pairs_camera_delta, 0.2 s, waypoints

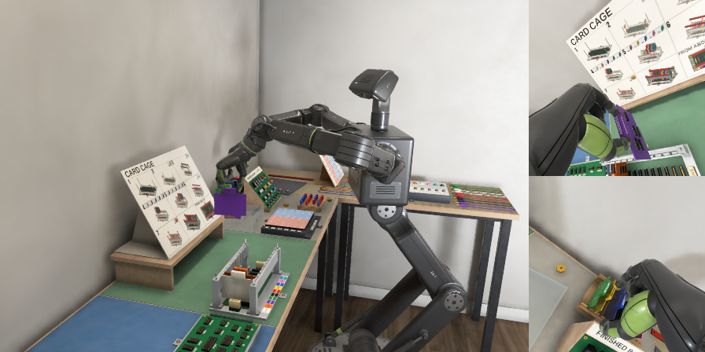R -121 -34 2080, 0 97 25, -97 -5 22, 38, tips 15 10 124, 15 83 125, 7 44 74, -10 40 66, -21 39 60. L -106 41 1416, -2 97 26, 100 4 -4, 21, tips 15 -21 124, 16 -70 125, 6 -45 63, -11 -43 56, -22 -41 51. Base. Camera 702, 2 -97 -26

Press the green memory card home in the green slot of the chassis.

R: position x=-41 y=+35 z=+20 rotation rx=-0.3 ry=+2.7 rz=+1.3 grip=+1 thumb thumb_x=+0 thumb_y=-1 thumb_z=+0 index index_x=+0 index_y=+1 index_z=+0 middle middle_x=+0 middle_y=+0 middle_z=+0 ring ring_x=+0 ring_y=+0 ring_z=-1 little little_x=+0 little_y=+0 little_z=+0 | L: position x=+1 y=-1 z=+0 rotation rx=+0.0 ry=+0.0 rz=+0.0 grip=-14 thumb thumb_x=+4 thumb_y=-37 thumb_z=-14 index index_x=+5 index_y=+36 index_z=-15 middle middle_x=+0 middle_y=+0 middle_z=+0 ring ring_x=+0 ring_y=+0 ring_z=+0 little little_x=+1 little_y=+1 little_z=+1 | base forward=+0 left=+0 turn_left=+0.0
